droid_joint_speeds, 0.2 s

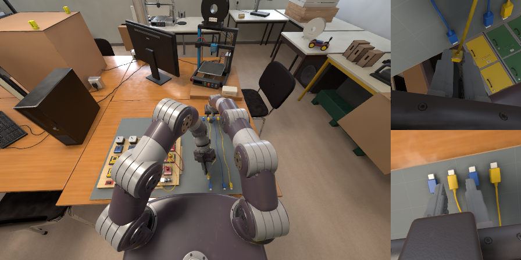R joints -6 53 32 35 -5 34 9, 691 -131 77, 42 0 -91, 0 -100 0, 28. L joints -33 41 17 94 -146 -60 -24, 276 -76 91, -60 -18 -78, -35 -81 47, 14. Torso joints 625. Base. Camera 19 -3 764, 62 -2 -79, -3 -100 0

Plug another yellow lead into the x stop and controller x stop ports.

[-0.05, 0.12, 0.03, -0.07, -0.12, -0.19, 0.15, 0.71, 0.14, -0.06, 0.04, 0.04, 0.04, -0.05, -0.49, 1.00, 0.000, 0.000, 0.000, 0.00]
